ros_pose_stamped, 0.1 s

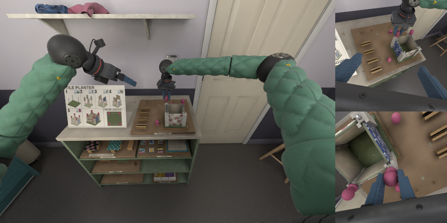R 855 -149 193, 0 0 -100, 46 89 0, 26. L 676 77 411, 53 -53 -66, -69 -72 2, 110. Base. Camera 150 -17 622, 78 -15 -61, -19 -98 0
right_pose: {position: {x: 0.8552, y: -0.1494, z: 0.1933}, orientation: {x: -0.237, y: -0.972, z: 0.001, w: 0.001}}
right_gripper: {position: 0.0257}
left_pose: {position: {x: 0.6763, y: 0.0766, z: 0.4110}, orientation: {x: 0.848, y: -0.337, z: 0.377, w: 0.162}}
left_gripper: {position: 0.1100}
base: {forward: 0.0000, left: 0.0000, turn_left: 0.000}

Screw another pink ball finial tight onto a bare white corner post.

right_pose: {position: {x: 0.8524, y: -0.1495, z: 0.1896}, orientation: {x: -0.228, y: -0.974, z: 0.001, w: 0.002}}
right_gripper: {position: 0.0002}
left_pose: {position: {x: 0.6764, y: 0.0768, z: 0.4108}, orientation: {x: 0.848, y: -0.336, z: 0.377, w: 0.162}}
